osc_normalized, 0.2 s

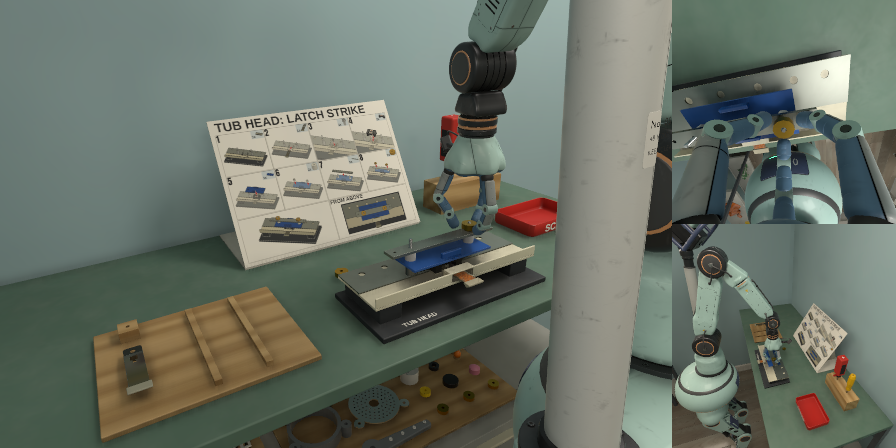R 307 -46 111, 0 0 -100, -66 -75 0, 33, tips 0 -25 147, 21 12 147, -21 12 147. Base. Camera -227 493 422, 82 -43 -39, -48 -88 -4

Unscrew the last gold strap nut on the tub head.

[0.000, 0.000, 0.000, 0.002, -0.001, -0.697, 0.67, 0.000, 0.032, 0.000, -0.026, -0.013, 0.000, 0.027, -0.016, 0.000, 0.000, 0.000, 0.000]
